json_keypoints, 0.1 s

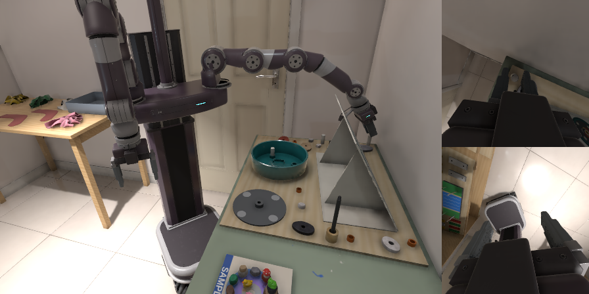R 346 -236 935, 0 0 -100, -17 -98 0, 94. L 445 743 876, 25 43 -87, 86 -51 0, 26. Base. Camera 1044 -270 1367, -80 37 -47, 45 89 -6
{"right": {"points": [346.4, -236.4, 1055.1, 356.1, -180.3, 935.0, 336.2, -292.6, 935.1]}, "left": {"points": [415.3, 691.6, 980.0, 465.2, 730.8, 875.5, 425.3, 754.6, 875.7]}, "base": [0.0, 0.0, 0.000]}

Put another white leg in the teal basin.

{"right": {"points": [346.6, -236.1, 1055.1, 356.2, -180.1, 935.0, 336.4, -292.4, 935.2]}, "left": {"points": [416.5, 691.0, 959.4, 467.5, 730.8, 855.7, 427.6, 754.6, 855.6]}, "base": [0.0, -0.1, 0.000]}
